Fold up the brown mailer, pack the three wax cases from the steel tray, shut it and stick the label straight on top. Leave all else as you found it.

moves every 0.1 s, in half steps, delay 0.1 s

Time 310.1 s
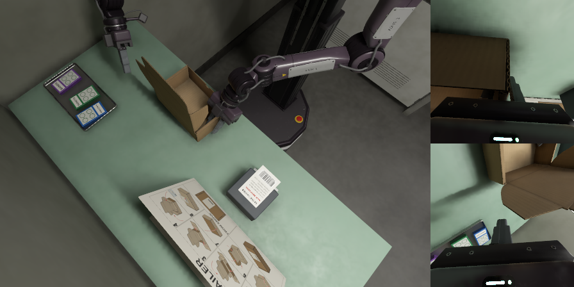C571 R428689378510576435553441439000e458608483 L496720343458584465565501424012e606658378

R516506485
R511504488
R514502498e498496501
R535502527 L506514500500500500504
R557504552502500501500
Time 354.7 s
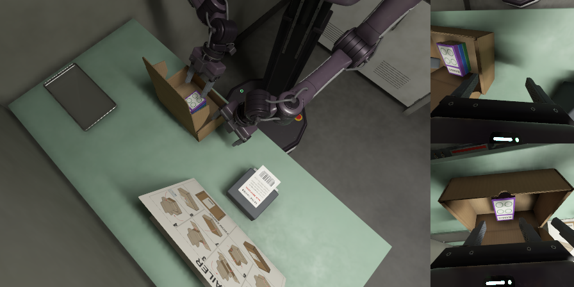C571 R482698371459583462568500427069e453619457 L507706335464593505562528427100e599656380

hold
hold
hold
hold
R503498497 L505498496 B499500498
R505498488500498500500 L507498489500498500500 B497500495
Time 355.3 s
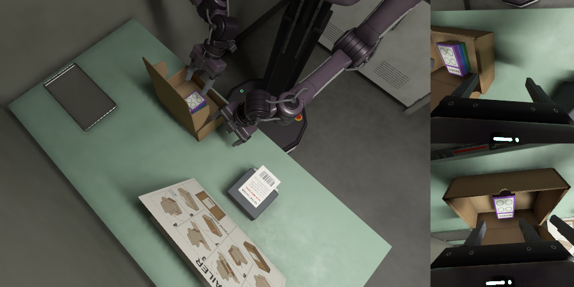C571 R483698371459583462568500427069e453619457 L507706335464593505562528427100e599656380

R507500481500496500500 L508498485500496500500 B495500492
R508500477500496500500 L511498480500496500500 B493500490
R508498471500494500500 L513498473500494500500 B492500487
R508498464498492501500 L516498468500492500500 B490500484
R508498458499492502500 L516498464498492501500 B489500482
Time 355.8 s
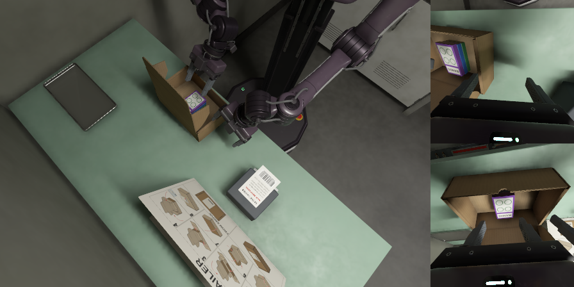C571 R483698371460583462568500427069e461626466 L507706334464593505563528427100e598656381

R509498452501492502500 L517498459498492501500 B488500480
R510500449500492500500 L520500456500492500500 B487500479
R508500450500492500500 L520500456500492500500 B487500478
R508498450500490500500 L520498456500490500500 B487500478
R510498449500490500500e518530470 L520498456500490500500 B487500479
